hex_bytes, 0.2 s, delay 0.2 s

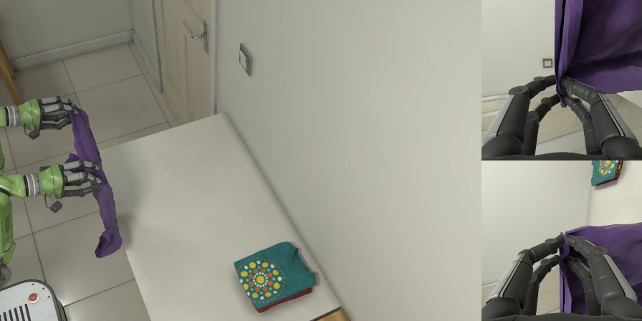R -338 1175 830, 86 30 41, -28 95 -13, 0, tips 20 -1 145, 18 11 150, -18 6 148, -18 -9 148. L -446 1176 1059, 86 31 40, -28 95 -13, 0, tips 18 2 146, 18 -14 146, -18 -8 148, -18 7 148. Base. Camera 1658, 4 79 61, 100 -5 0

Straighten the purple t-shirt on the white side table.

800800800800800800FFF800800800800800800800800800800800800800800800800800800FFF80080080080080080080080080080080080075C81F7FF
